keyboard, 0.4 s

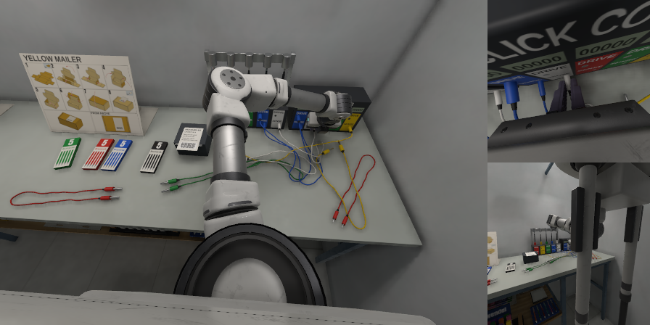R 298 543 574, 5 86 51, 100 -1 -7, 9. Base. Head 4 54. Camera 584, 0 81 59, 100 0 0

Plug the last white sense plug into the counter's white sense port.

> z15
